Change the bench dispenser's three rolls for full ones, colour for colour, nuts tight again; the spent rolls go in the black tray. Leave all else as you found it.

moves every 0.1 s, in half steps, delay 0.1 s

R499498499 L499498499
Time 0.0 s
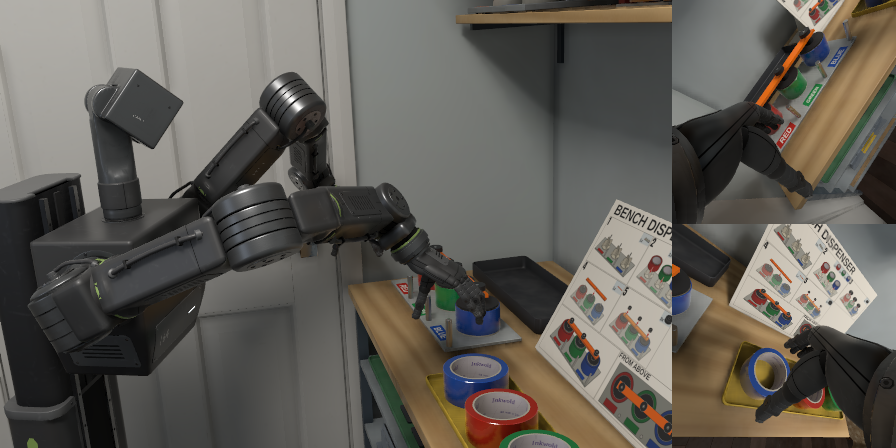C515 R535617535500600500598500480081t513490603i518589604m503590605r489590602l476588586e469560477 L501623644500600500402500520081t513510603i518411604m503410605r489410602l476412586e476536593

R497496500 L499496499
R497490500e501494501 L499490499e501492499
R496480498e500484500 L497480500e501482499
R497468497e500470500 L496466498e501470499
R497456497e500458500 L496456498e501458499
R497444497e501450501 L496444498e500448497
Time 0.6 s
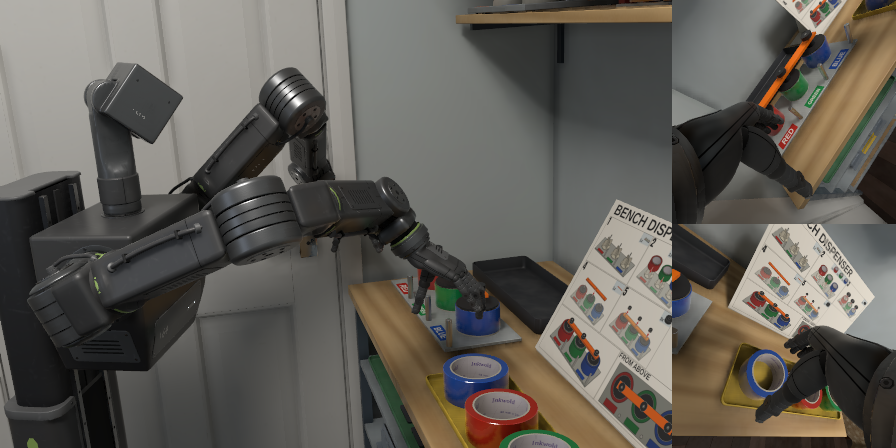C515 R535614535500600500598500480081t513490603i518589604m503590605r489590602l476588586e469557477 L501620645500600500402500520081t513510603i518411604m503410605r489410602l476412586e475534593

R497434500e500444500 L499434499e499442496
R497430500e500440500 L499430499e497440494
R497430500e500440500 L499430499e497440494
R497434497e500440500 L496434498e499440496
R497438497e500442500 L496436498e500442497
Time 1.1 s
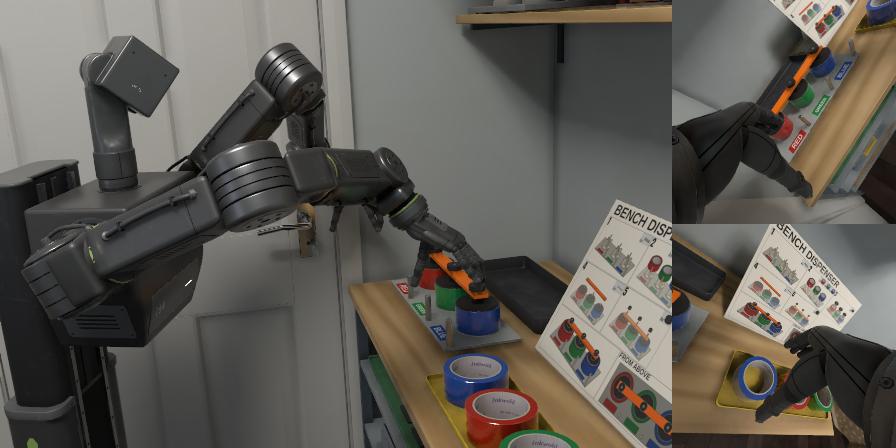C515 R535602535500600500598500481081t513490603i518589604m503590605r489590602l476588586e468547477 L502608645500600500402500520081t513510603i518411604m503410605r489410602l476412586e475523592

R497442497e501444501 L496440498e501444499
R499444499e501446501 L499444499e503446500
R497442500e501446501 L499442499e501444499
R497442500e501446501 L499442499e503444500
R496438498e501444501 L497438497e501442499
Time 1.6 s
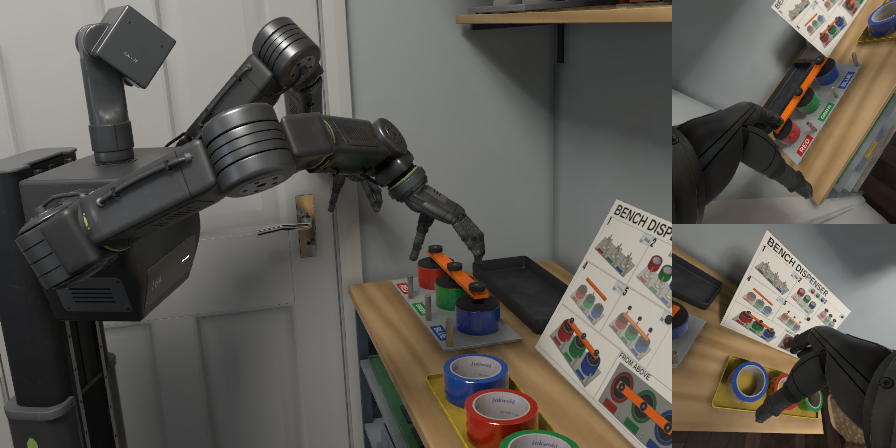C515 R535591535500600500598500480081t513490603i518589604m503590605r489590602l476588586e468536477 L501597645500600500402500520081t513510603i518411604m503410605r489410602l476412586e475512592

R497440497e501442501 L496440498e501442499
R497442497e501444501 L496442498e503444500
R497444497e501444501 L497442500e503444500
R497440500e501444501 L499440499e501444499
R497440500e501444501 L499440499e501444499
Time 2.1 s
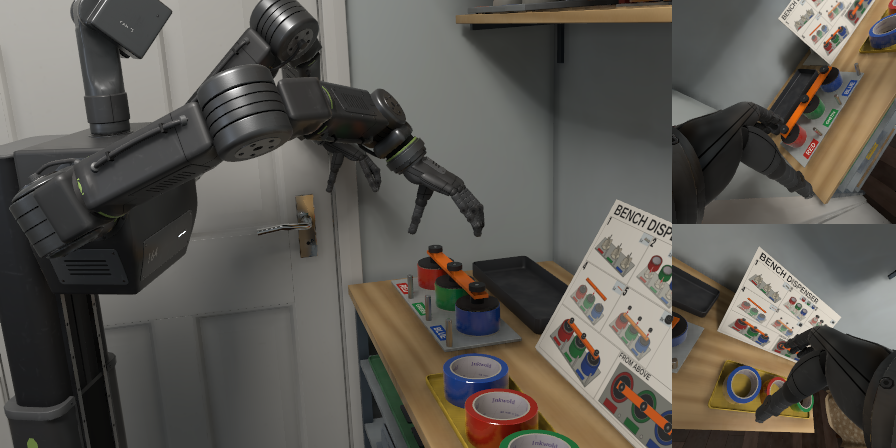C515 R535580535500600500598500480081t513490603i518589604m503590605r489590602l476588586e468525477 L501586645500600500402500520081t513510603i518411604m503410605r489410602l476412586e475501592

R497438500e501444501 L497438497e500442497
R497440497e503444500 L496440498e501444499
R497440497e501444499 L496440498e501444499
R497442497e501444499 L496440498e501444499
R496442498e501444501 L499442499e503444500
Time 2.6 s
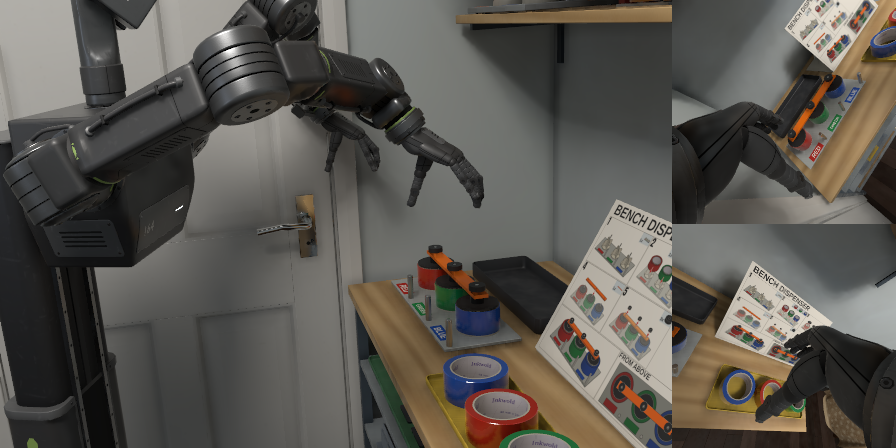C515 R535569535500600500598500480081t513490603i518589604m503590605r489590602l476588586e468514477 L501575645500600500402500520081t513510603i518411604m503410605r489410602l476412586e475490592

R496440498e501444501 L499440499e501442499
R496440498e501444501 L499440499e501444499
R497440497e501446501 L496440498e501444499
R497442497e501446501 L496442498e501444499
R497442497e501446501 L496442498e501444499
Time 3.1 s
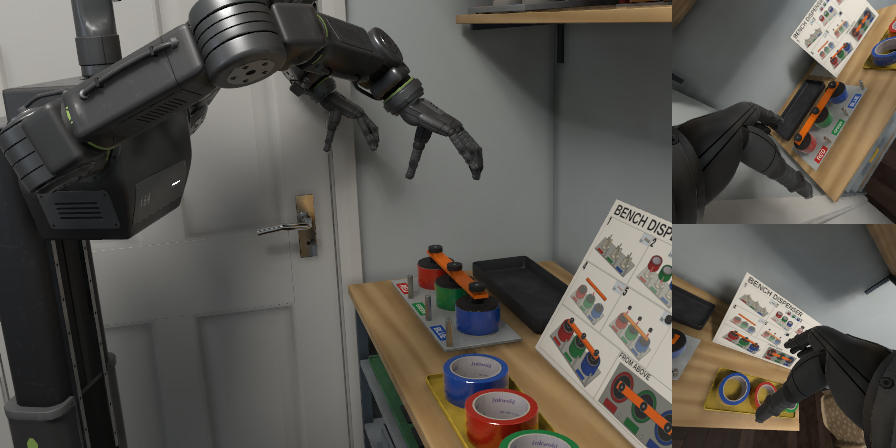C515 R535558535500600500598500480081t513490603i518589604m503590605r489590602l476588586e468503477 L502564645500600500402500520081t513510603i518411604m503410605r489410602l476412586e475479592

R496446498e501446501 L497444497e503446500
R497452500e504448502 L497450497e507448502
R497460500e504456502 L497460497e508456503
R497472500 L496474498e507470505
hold
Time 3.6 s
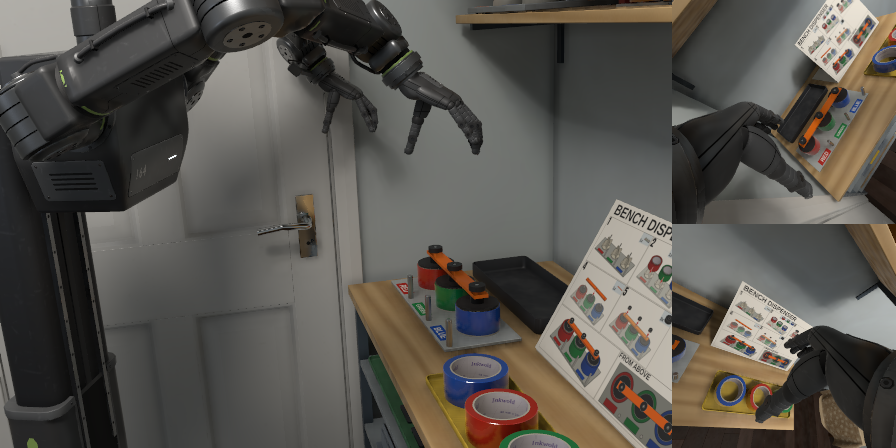C515 R535549535500600500598500480081t513490603i518589604m503590605r489590602l476588586e468492477 L501555644500600500402500520081t513510603i518411604m503410605r489410602l476412586e475469593

L497492500
R497496497
hold
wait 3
L507500499
L537510496501504499500
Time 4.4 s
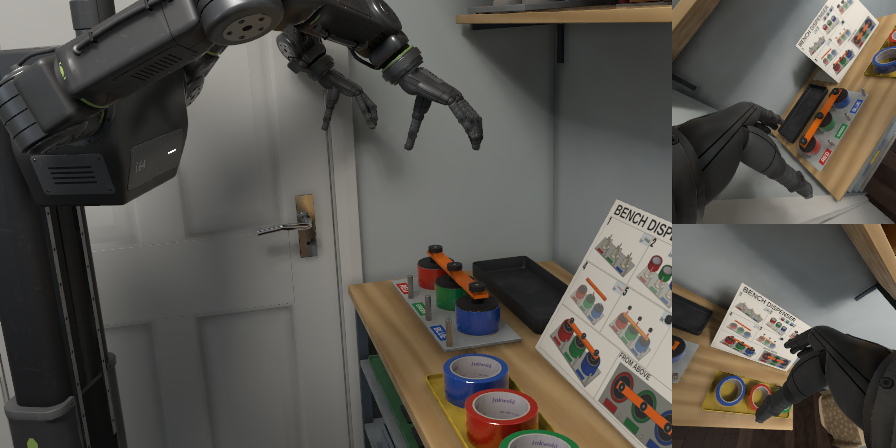C515 R535548535500600500598500480081t513490603i518589604m503590605r489590602l476588586e469490477 L501554645500600500402500520081t513510603i518411604m503410605r489410602l476412586e476467593

L584526488503510497500
L641552468503518494500
L694580433499522490500
L728610385489524485500
L736634334475522482500
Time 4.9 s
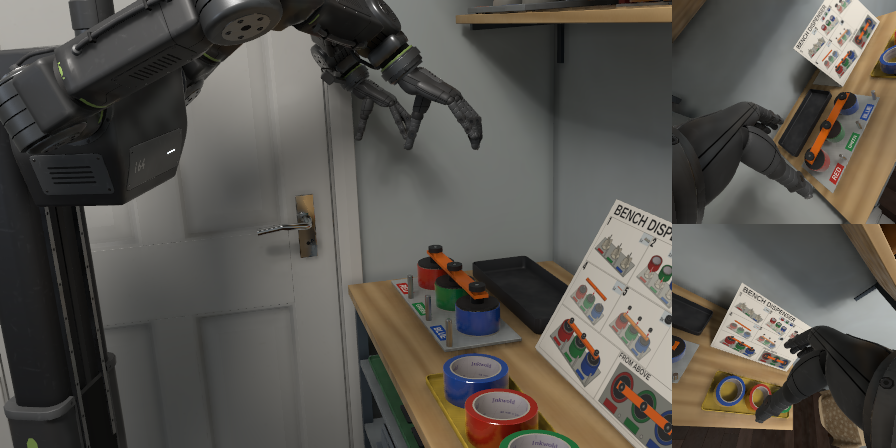C515 R535547535500600500598500480081t513490603i518589604m503590605r489590602l476588586e469490477 L523562640501600501404501528081t513510603i518411604m503410605r489410602l476412586e482474592

L718644294463518480500
L682638275453512481500
L638618286450506484500
L592588323455500487500
L553556378466498490500
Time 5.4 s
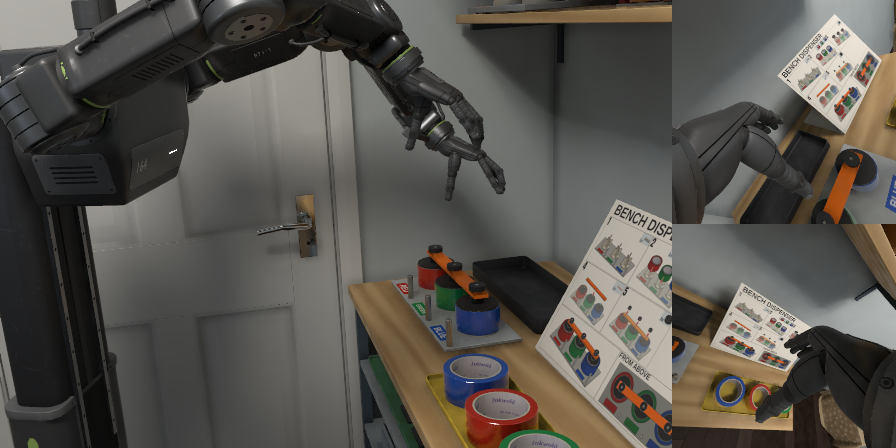C515 R535548535500600500598500480081t513490603i518589604m503590605r489590602l476588586e468490477 L561587603509597476408517535081t513510603i518411604m503410605r489410602l476412586e494498588

L526528430
hold
hold
hold
L499498499499500499500
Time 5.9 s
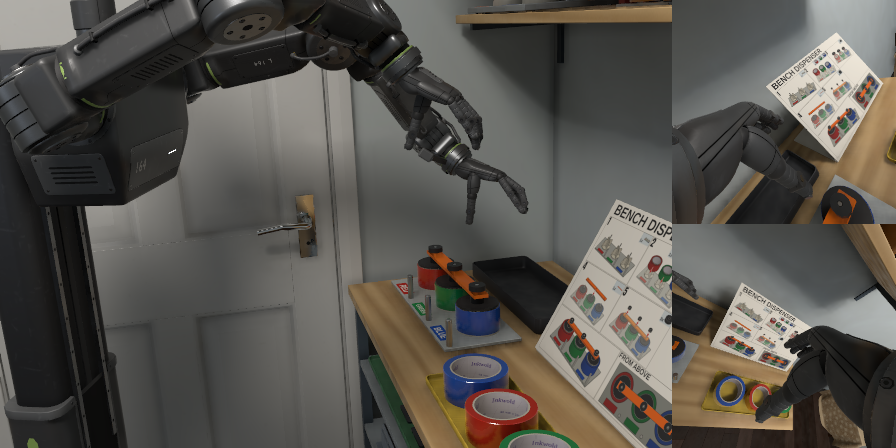C515 R535547535500600500598500480081t513490603i518589604m503590605r489590602l476588586e468490477 L566592591513593466408524532081t513510603i518411604m503410605r489410602l476412586e496506587

hold
L497498500
L500500511503500500500
L503502536510498499500e503518500
L510502573521498497500e506530503
L515502611534498493500e507542505
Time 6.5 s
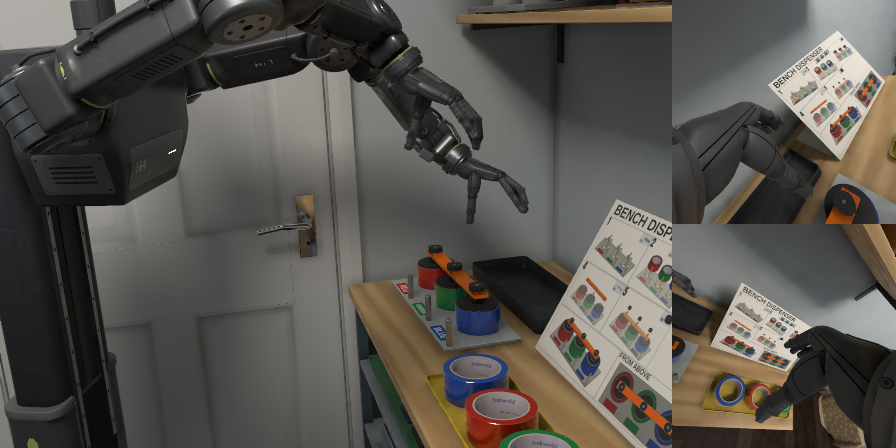C515 R535547535500600500598500480081t513490603i518589604m503590605r489590602l476588586e468490477 L567593594513594468408524532081t513510603i518411604m503410605r489410602l476412586e496507587

L522496645547498492500e509552513
L524488671560502491500e509560519
L526474682568506491500e508570520
Re503502503 L528460681578512493500e506576521
L530448663585520495500e501584518
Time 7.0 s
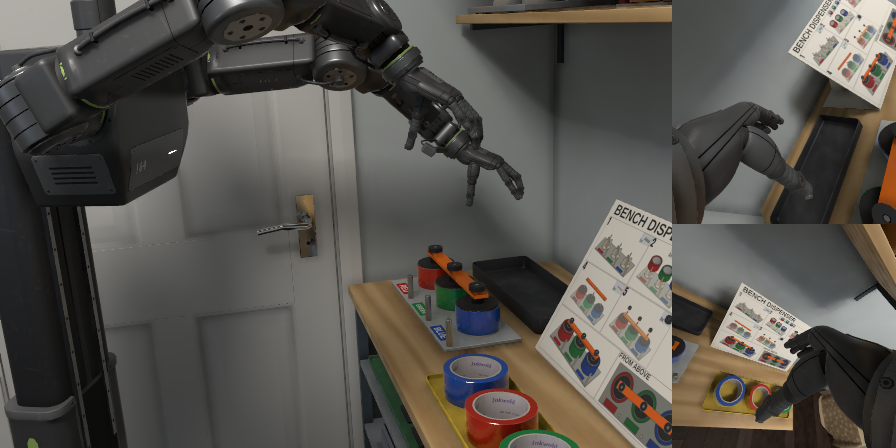C515 R535547535500600500598500480081t513490603i518589604m503590605r489590602l476588586e468490477 L572592624517598499410516540081t513510603i518411604m503410605r489410602l476412586e497516590

L534442632591528501500e498584518
L536442595592536505500e496588520
L539452557590542509500e491586517
L536468521587546515500e490580512
L533488491580546519500e488574511
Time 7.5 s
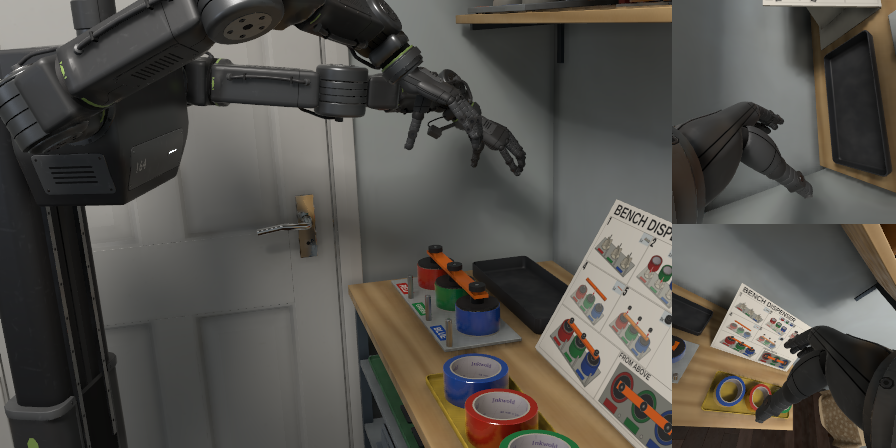C515 R535547535500600500598500480081t513490603i518589604m503590605r489590602l476588586e468490477 L579581648521585548420486559081t513510603i518411604m503410605r489410602l476412586e497531593

L527506473571546521500e485570511
L519522461561542522500e486560508
L510530461550536522500e486550508
L504530463539528519500e490538507
L500524473526520514500
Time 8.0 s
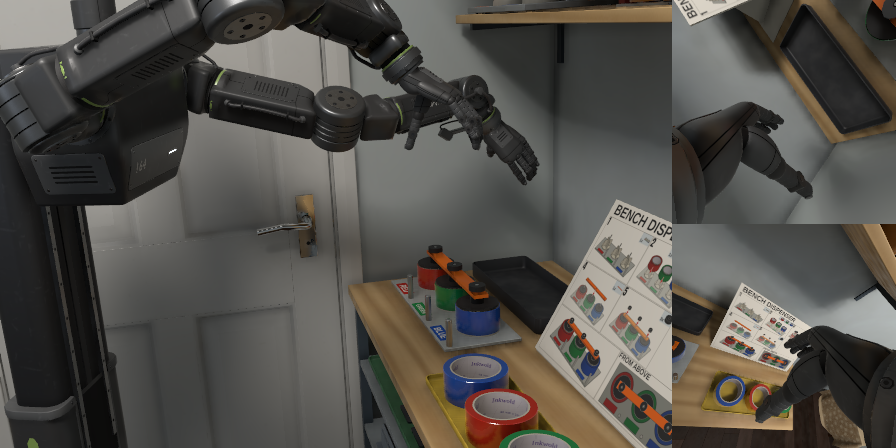C515 R535547535500600500598500480081t513490603i518589604m503590605r489590602l476588586e468490477 L584583644528562574442449564081t513510603i518411604m503410605r489410602l476412586e495543594

hold
R496498498
hold
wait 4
L492496497
L492494497
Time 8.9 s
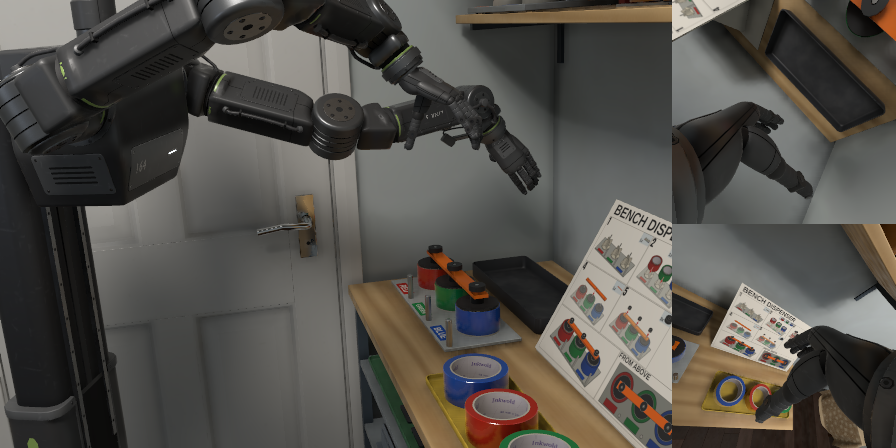C515 R535547535500600500598500480081t513490603i518589604m503590605r489590602l476588586e468490477 L585585642530557577449441563081t513510603i518411604m503410605r489410602l476412586e494547594

hold
hold
hold
hold
L497498511510500496500
L498498524520502492500
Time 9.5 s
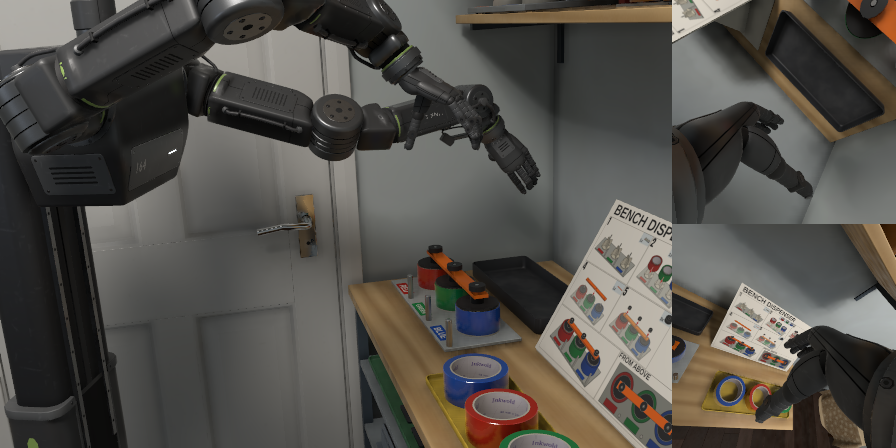C515 R535547535500600500598500480081t513490603i518589604m503590605r489590602l476588586e468490477 L584585642530557577449441563081t513510603i518411604m503410605r489410602l476412586e493547594

L498496540533504489500
L499494547543506485500
L501490548547506484500
L501488543550508481500
L503484533550512481500
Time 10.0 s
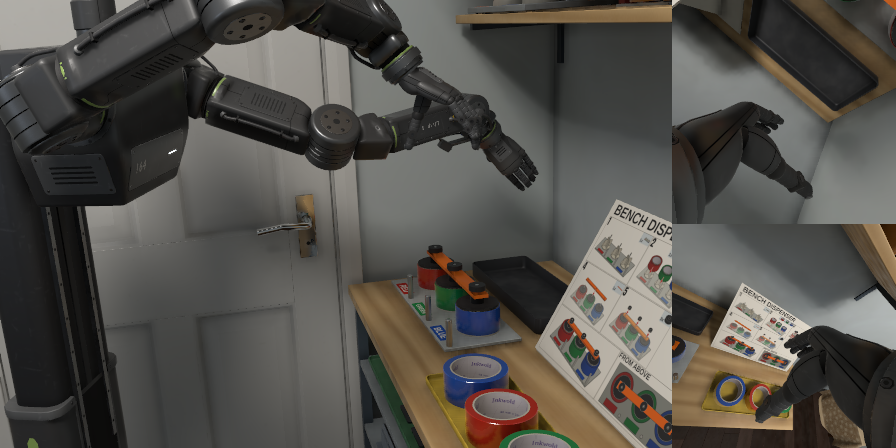C515 R535547535500600500598500480081t513490603i518589604m503590605r489590602l476588586e468490477 L585584649535539585446434552081t513510603i518411604m503410605r489410602l476412586e491552593

L502482523550516481500
L504478510552518482500
L506478500550520481500
L506478489549522482500
L505480479547524484500
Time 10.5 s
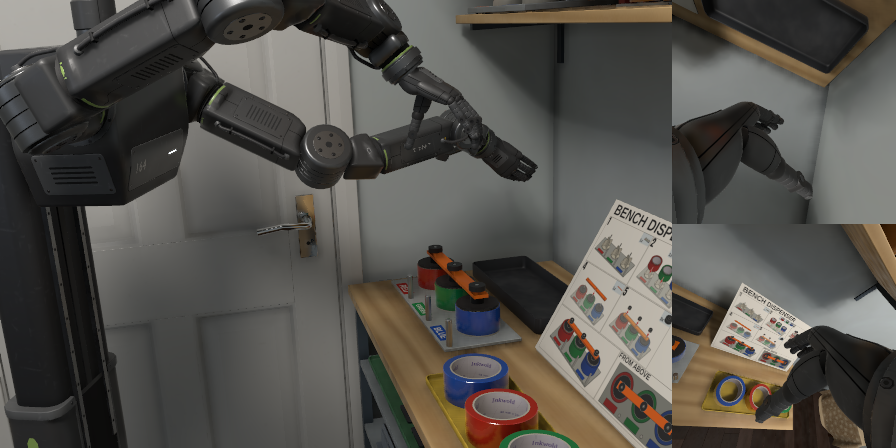C515 R535547535500600500598500480081t513490603i518589604m503590605r489590602l476588586e468490477 L587580654546505589442426534081t513510603i518411604m503410605r489410602l476412586e487561593

L504482466546526482500
L503484456545528483500
L501488445545532483500
L498490436542534483500e455552517
L495494426542536483500e451556529
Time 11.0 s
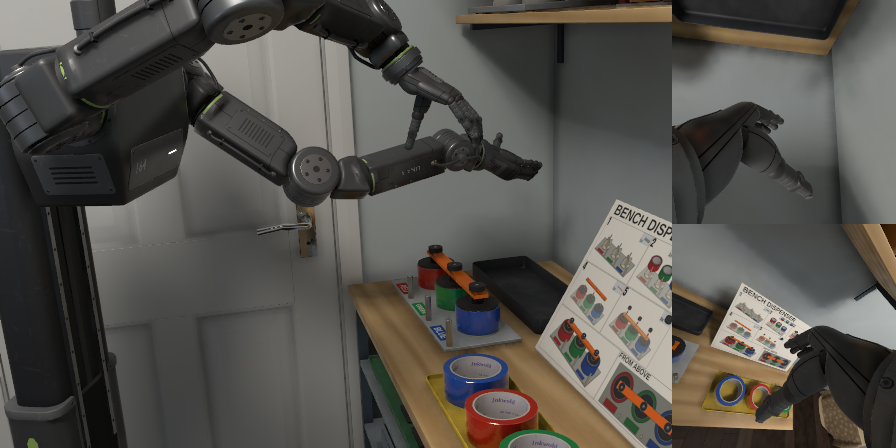C515 R535547535500600500598500480081t513490603i518589604m503590605r489590602l476588586e468490477 L589576648559475577438424522081t513510603i518411604m503410605r489410602l476412586e480570592

L492498418539538483500e447554540
L490506406537540485500e447552546
L484512397536542486500e449546542
L479520389533544486500e449540533
L474524383532544487500e451536526
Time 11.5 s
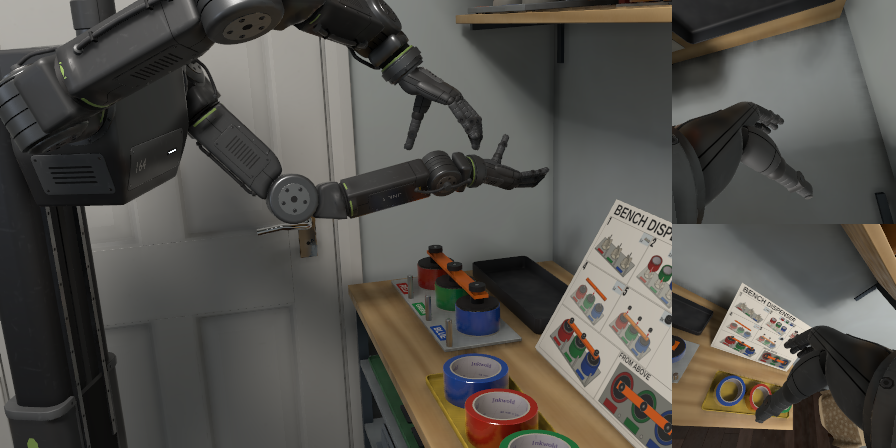C515 R535547535500600500598500480081t513490603i518589604m503590605r489590602l476588586e468490477 L589575632571451552435426518081t513510603i518411604m503410605r489410602l476412586e470580599

L464528378530546486500
L457532374527548486500
L449536370526550487500
L442538369522550488500
L433542368520550490500
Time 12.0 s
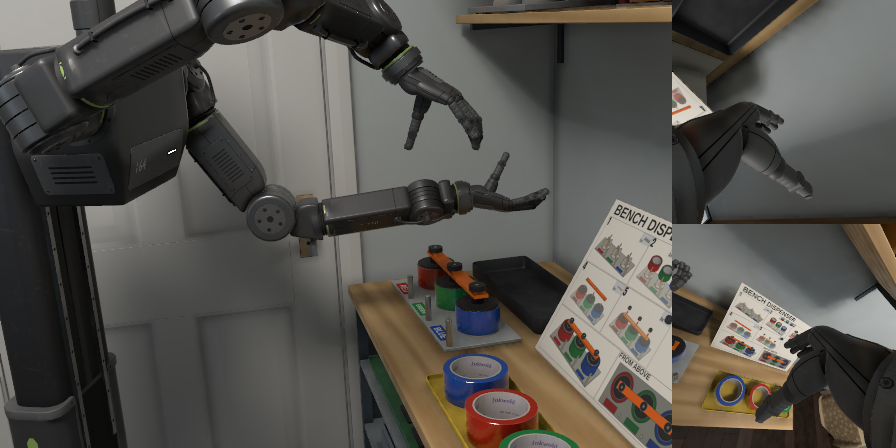C515 R535547535500600500598500480081t513490603i518589604m503590605r489590602l476588586e468490477 L583580608576438519435428524081t513510603i518411604m503410605r489410602l476412586e460587603

L426544370517548489500
L419544374515548489500
L413546376513548491500
L409544380510548491500
L404544384509548492500e454514512
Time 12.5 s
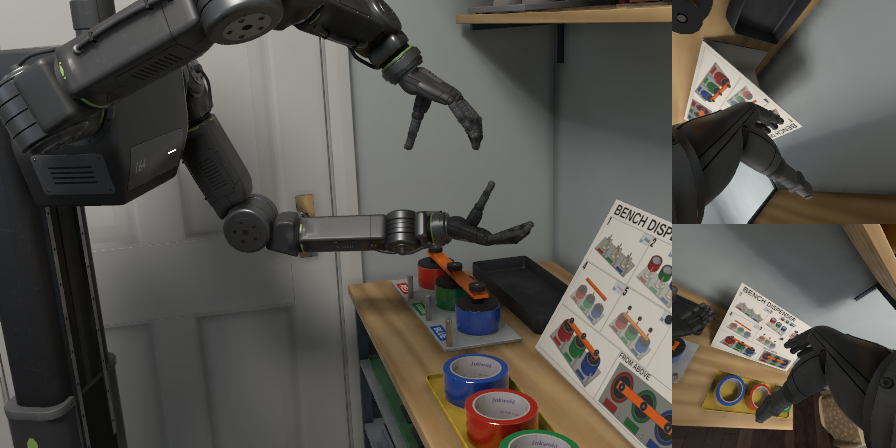C515 R535547535500600500598500480081t513490603i518589604m503590605r489590602l476588586e469490477 L569588582573433489440428536081t513510603i518411604m503410605r489410602l476412586e449592605

L398542390505546493500e454514512
L393542395503546494500e454512512
L385540399500544494500e453512511
L382538402500544494500e453510508
L378534406497544494500
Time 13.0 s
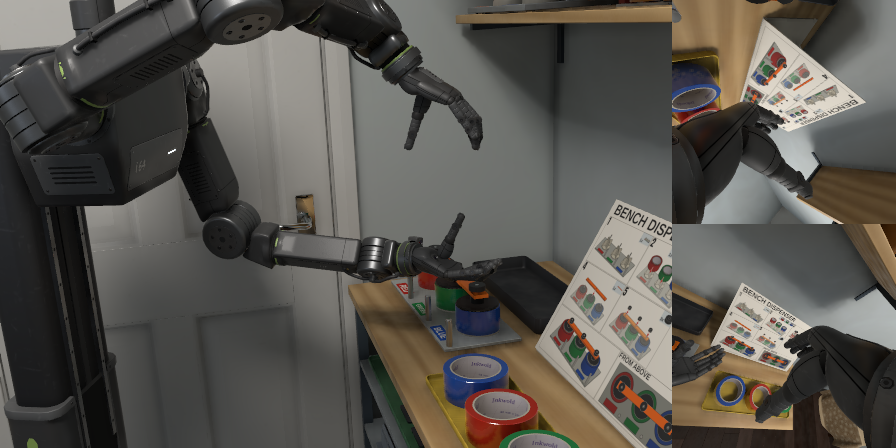C515 R535547535500600500598500480081t513490603i518589604m503590605r489590602l476588586e469490477 L550597561564431466450429550081t513510603i518411604m503410605r489410602l476412586e439595607

L375532411497544494500
L369528417496544496500
L366526422493542495500
L361522426490542498500
L360518431490542498500
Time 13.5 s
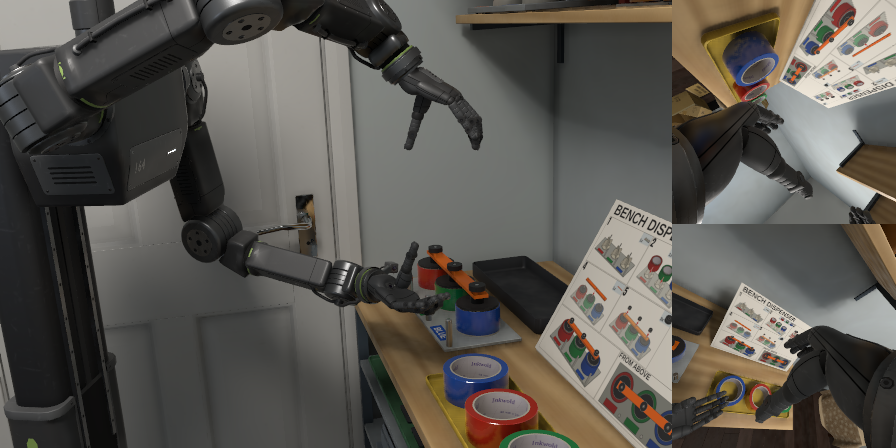C515 R535547535500600500598500480081t513490603i518589604m503590605r489590602l476588586e469490477 L526603543550428452464432564081t513510603i518411604m503410605r489410602l476412586e429597608

L357512436487542498500
L354510439486540499500e454498512
L351504444484540501500e451498512
L349500451483540499500e451496512
L347494458482540501500e450494511
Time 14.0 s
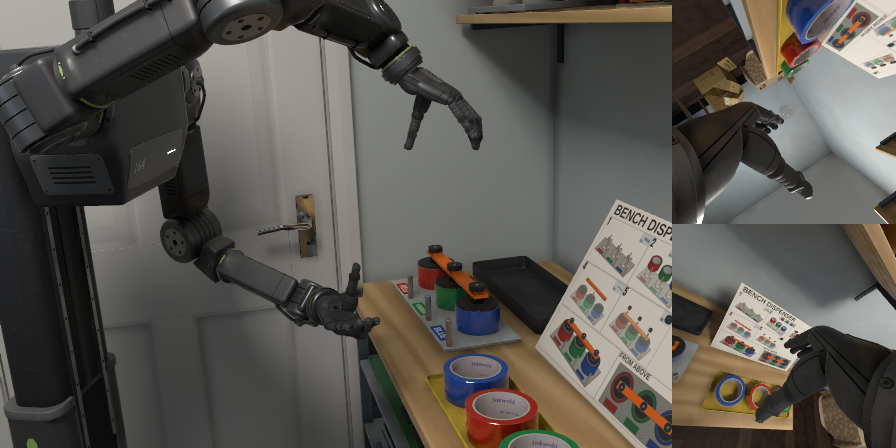C515 R535547535500600500598500480081t513490603i518589604m503590605r489590602l476588586e469490477 L499605531537424447482438576081t513510603i518411604m503410605r489410602l476412586e419597610

L346490462479538501500e450494511
L348484468477536502500
L351482474476534503500
L366478482479532503500
L384478487481528503500
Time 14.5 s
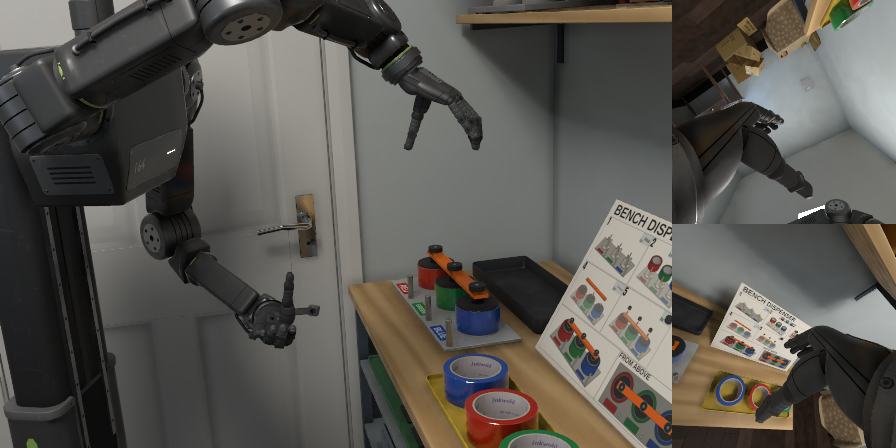C515 R535547535500600500598500480081t513490603i518589604m503590605r489590602l476588586e469490477 L470603524525417450503449586081t513510603i518411604m503410605r489410602l476412586e408596612

L411480492484522504500
L435484494489516502500
L459492497
L477496499
hold
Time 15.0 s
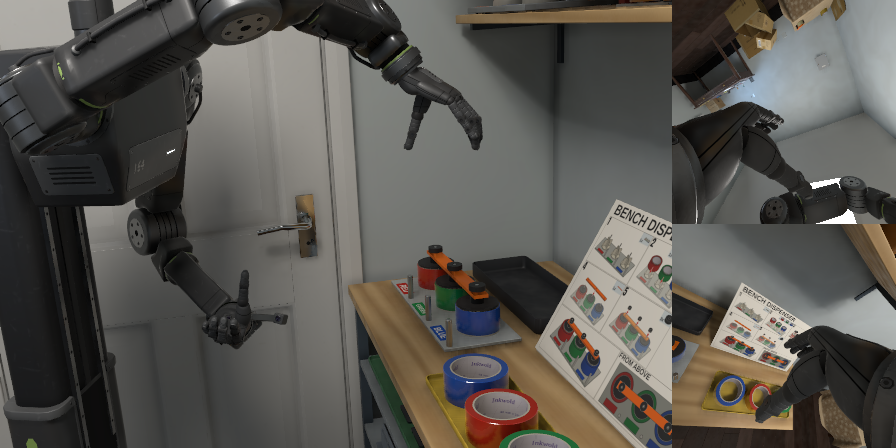C515 R535547535500600500598500480081t513490603i518589604m503590605r489590602l476588586e469490478 L453600522521413455517458589081t513510603i518411604m503410605r489410602l476412586e402594614

hold
L497498500499500499500
hold
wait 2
R494502505504500502500
R488510519517502506500
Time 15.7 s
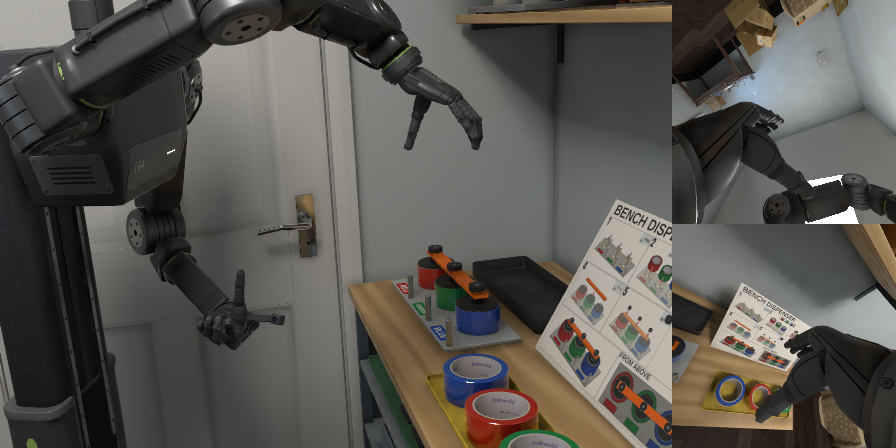C515 R535547535500600500598500480081t513490603i518589604m503590605r489590602l476588586e469490478 L452600522520412456517459590081t513510603i518411604m503410605r489410602l476412586e402594613

R477522540535504514500
R463532566556508525500
R450534590579514536500
R439524611601522548500
R433504622622532562500
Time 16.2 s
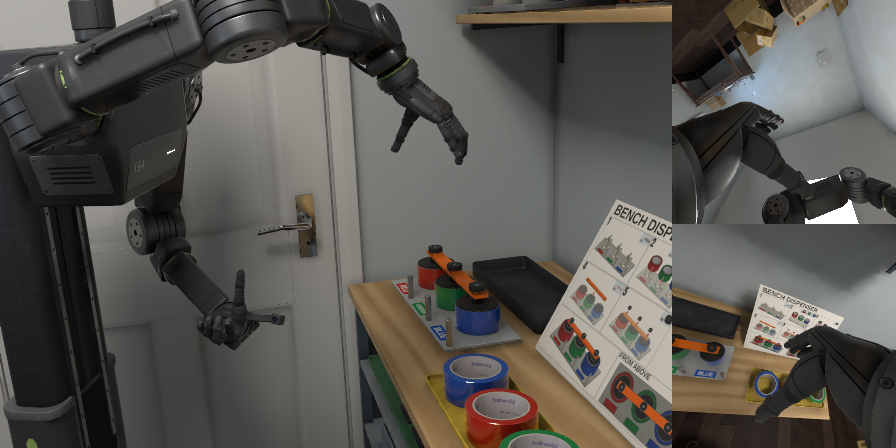C515 R529552546488595529596519479081t513490603i518589604m503590605r489590602l476588586e470496475 L452600522520412456517459590081t513510603i518411604m503410605r489410602l476412586e402594613

R436472619640542578500
R449436601656554593500
R478400564667566610500
R515376508676576626500
R558370436682584642500
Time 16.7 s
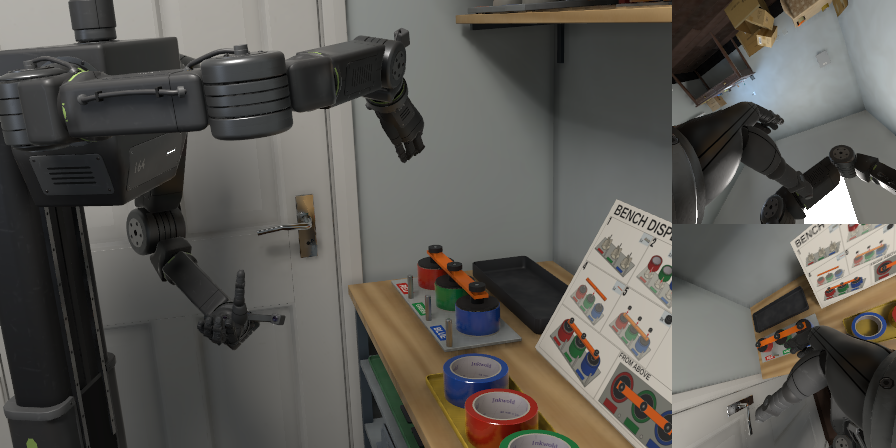C515 R519542569476519595563577501081t513490603i518589604m503590605r489590602l476588586e471518466 L452600522520413456517459590081t513510603i518411604m503410605r489410602l476412586e402594613

R597390354688588654500
R627436272691590664500
R634500200696590665500
R619576145697590664500
R581648113697590655500
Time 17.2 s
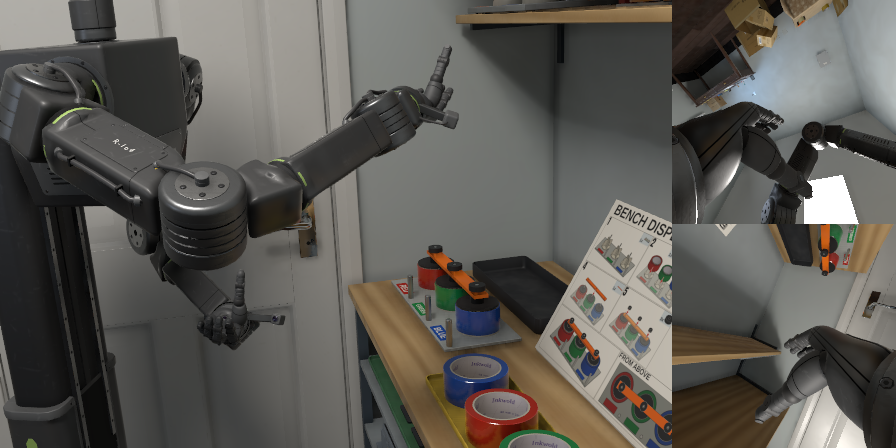C515 R541523535561434543505557582081t513490603i518589604m503590605r489590602l476588586e458549453 L452600522520413456517459589081t513510603i518411604m503410605r489410602l476412586e402594614

R526708106695592644500
R465746119689596631500
R404762151678598616500e320566464
R354754194666600603500
R318732241651602590500
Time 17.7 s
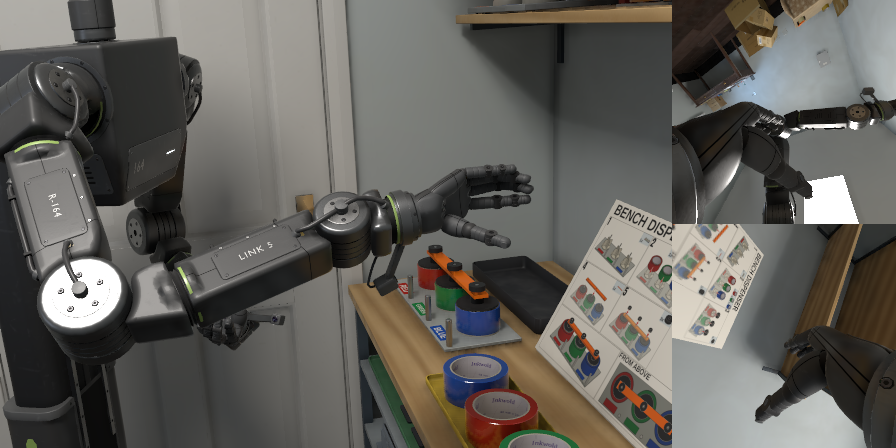C515 R543565461586523454552463577081t513490603i518589604m503590605r489590602l476588586e426571444 L452600522520413456517459589081t513510603i518411604m503410605r489410602l476412586e402594614

R299698288634602578500
R293662332617598569500
R300622371601592559500
R316588403586584552500
R339560431570572544500
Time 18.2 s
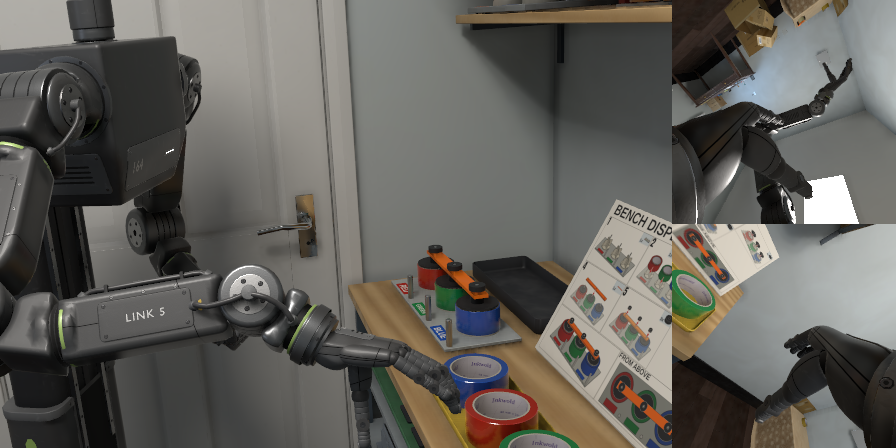C515 R505601424529590468594467494081t513490603i518589604m503590605r489590602l476588586e398570438 L452600522520413456517459589081t513510603i518411604m503410605r489410602l476412586e402594613

R366538452556560538500
R395522469541548530500
R424512483529536522500
R452506492516522515500
R473502497
